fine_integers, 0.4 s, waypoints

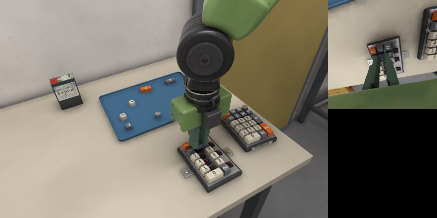R 699 78 40, 0 0 -100, -73 -69 0, 15. Base. Camera 655 434 452, 24 -72 -65, -96 -28 -5
69872,7839,4044,-28847,12390,-70,1475,0,0,0

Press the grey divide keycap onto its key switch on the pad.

69914,7841,3342,-28792,12513,-63,0,9,1,-3
